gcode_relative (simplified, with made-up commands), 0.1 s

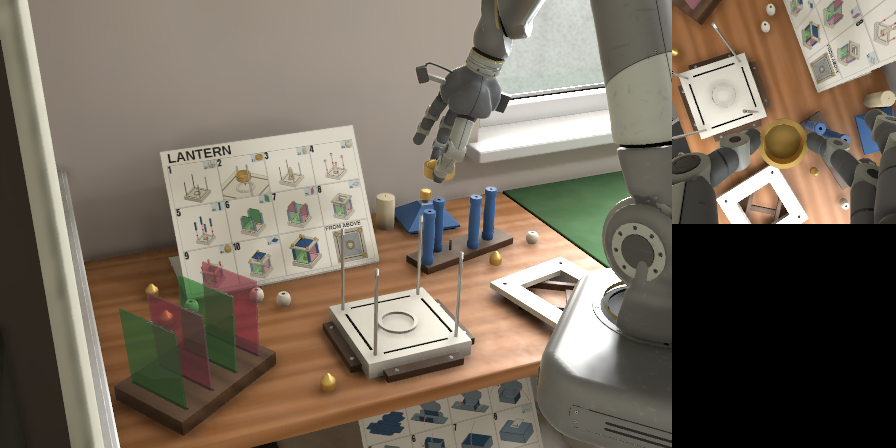R 465 -338 265, 32 11 -94, 43 -90 4, 47, tips 0 -37 175, 30 95 176, 0 34 178, -30 99 175. Base. Camera 22 922 793, 41 -80 -44, -89 -45 -1

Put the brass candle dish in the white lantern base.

G91 G1 X0.0 Y23.0 Z-3.0 A-0.1 B0.2 C4.1 S32.4
